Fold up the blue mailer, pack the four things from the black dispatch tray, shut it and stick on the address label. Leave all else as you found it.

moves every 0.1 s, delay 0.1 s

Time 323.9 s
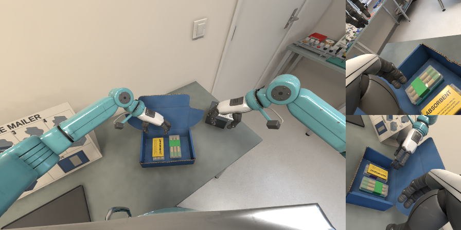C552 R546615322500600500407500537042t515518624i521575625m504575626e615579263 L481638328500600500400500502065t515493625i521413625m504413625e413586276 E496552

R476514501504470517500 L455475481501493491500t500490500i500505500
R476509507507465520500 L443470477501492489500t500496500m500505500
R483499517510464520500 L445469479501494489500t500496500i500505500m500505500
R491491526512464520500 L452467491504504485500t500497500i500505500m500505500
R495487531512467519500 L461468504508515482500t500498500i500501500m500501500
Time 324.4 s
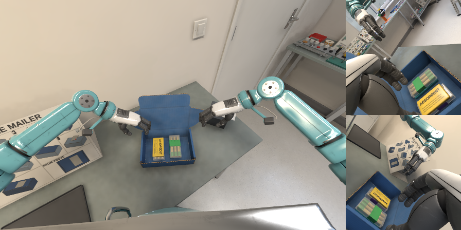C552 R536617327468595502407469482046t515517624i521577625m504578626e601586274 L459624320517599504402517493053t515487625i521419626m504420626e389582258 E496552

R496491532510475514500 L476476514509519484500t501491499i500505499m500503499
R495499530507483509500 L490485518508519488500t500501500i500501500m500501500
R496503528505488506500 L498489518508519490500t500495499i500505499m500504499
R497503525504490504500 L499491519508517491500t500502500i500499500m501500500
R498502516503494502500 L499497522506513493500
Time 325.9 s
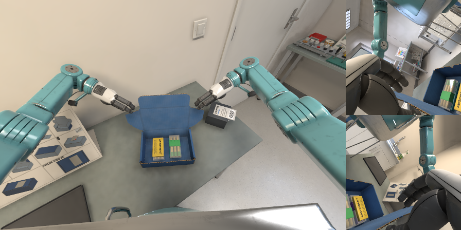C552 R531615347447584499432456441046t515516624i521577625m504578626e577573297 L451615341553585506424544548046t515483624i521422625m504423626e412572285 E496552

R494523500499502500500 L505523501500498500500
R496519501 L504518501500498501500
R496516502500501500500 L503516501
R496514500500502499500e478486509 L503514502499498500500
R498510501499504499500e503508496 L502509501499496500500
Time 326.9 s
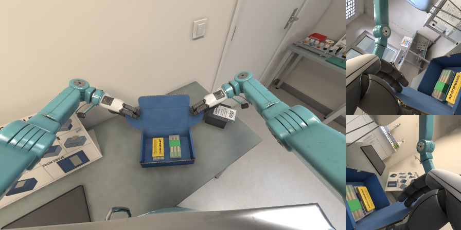C552 R528628347448585503424455453046t515516624i521577625m504578626e576579293 L454627341552585511418545536046t515483624i521422625m504423626e413579282 E496552

R499499499499507500500 L500500499499493500500
R500500498499508500500 L500500498499492500500m500500499e485508485
R499500496499513499500t500500501 L502500496499486500500
R498500493500520499500m499499500 L503500493500479501500
R497499489501525498500 L504499490501475502500
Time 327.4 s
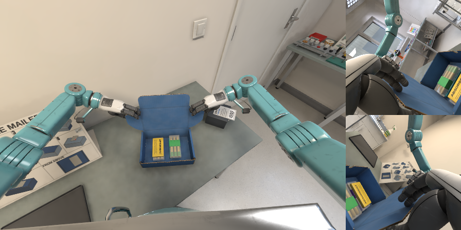C552 R528628345450586511416455470047t514515624i521577625m505578626e587589280 L455627340548586519412545517047t514484624i521422625m504422625e401587267 E496552

R496499488500529498500 L506499489500472503500
R494499489500530498500t502502500e522518455 L507500490499470502500m500501500
R493500490500531499500t503502500 L508500491499469501500
R492499491500530500500m500498499 L509500491500471501500
R491499492499526501500t504502500 L510499492500474499500t503499501
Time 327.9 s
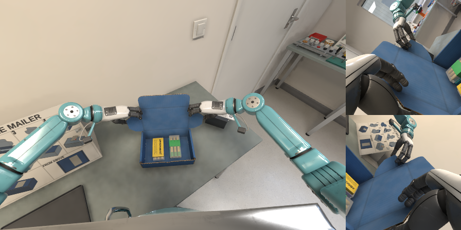C552 R526627341465588533410459512047t513516625i521577625m504579626e597597262 L457627336530588537412541474047t513484624i521422625m504422625e391590251 E496552

R491499493500524502500 L511498494501476498500t504499501m499502500
R490499494500525502500 L512498496501475498500
R489498494501528503500t503502499 L512499496502472497500
R488498495501530504500 L512499497502470497500m500499500
R488499496501531504500t503503499e431525460 L512500498502468497500
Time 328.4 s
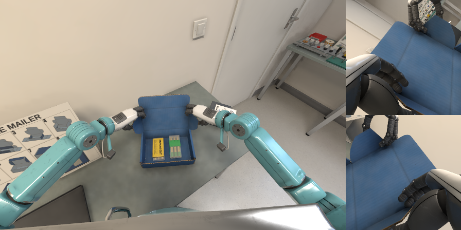C552 R521626338481587546427456552047t515515625i521577625m504577625e588607246 L463626333513587548435544438047t515485625i521422625m504423625e400602237 E496552

R488500498501531503500e432515466 L512501500502468498500t502497499e587528470
R487500499502530502500t502503500m500501500e434507473 L512501501502468498500e577515479
R489500499501522501500e452502482 L509500501502477499500e551506489
hold
R498501500500503500500
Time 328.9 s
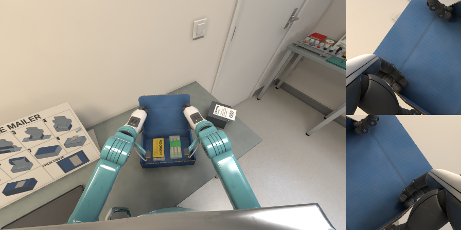C552 R516626337502585553465451580045t516517624i521577625m504578625e556614230 L468625333490585552477549416045t515483624i521422625m504423625e437615224 E496552

Lt502500500
R499500500500500500500 L501500500500499500500
Rt501500501m499499501
hold
hold
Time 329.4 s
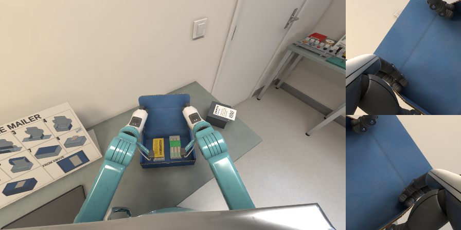C552 R516626337503585553466451580045t516517624i521577625m504578625e555614230 L468626333489584552478549416046t515483624i521422625m504422625e438615224 E496552

Rt501500500 Lm501500500
R502501500500496500500 L498501500499505500500t502501500
R508501501499481498500 L493501500498519502500m500500501
R513501502498468496500m500500499 L487501500498532504500
R515501503499463494500m501500499 L485501501498537505500
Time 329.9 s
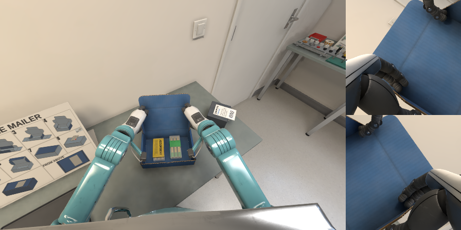C552 R518626337495585552451453573045t516517625i521577625m503577626e565614234 L466626333497585553461548421047t516484624i521422625m505422626e428614227 E496552

R513501504499463494500t501500499 L485501502498537506500t501500501m500500499
R513490503500466495500 L485490502499533506500
R514475502500471495500 L486475500499529505500t500499500
R507467497496488497500t499500500 L485470496496513502500t499499499
R497466493491510500500e494503505 L483475491490490499500
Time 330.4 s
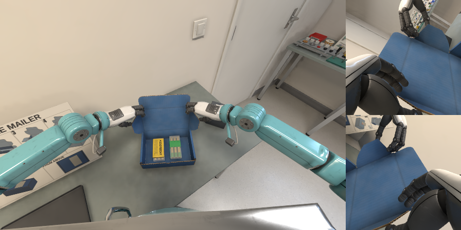C552 R524620338477587543414461533046t516516624i521577625m504577625e607590260 L460620333517587546419539456047t517484625i521422625m504422625e386587247 E496552

R490470491487525502500e471526498 L482483488486474497500t498500500
R489476493485534502500 L479492490485466496500
R488481496484539502500 L477499492484462496500
R487484497483541502500 L476502493483461496500
R486483498482539501500 L477504500486466493500
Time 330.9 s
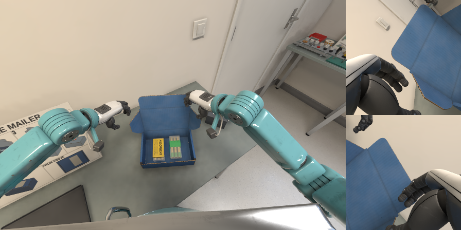C552 R519607334492596527446473580046t515516624i521577625m504577625e592599263 L449615327504596527457526413047t515484624i521422625m504422625e386589242 E496552

R482481502479536500500e436490544 L479507517493478486500
R476478511476530498500e446467558 L483510531500492481500
R471474524473517496500e456446564 L490509536507505482500
R468474532473506496500e463435558 L495507533511510485500
R468487534477501498500e470439542 L498503521508507491500
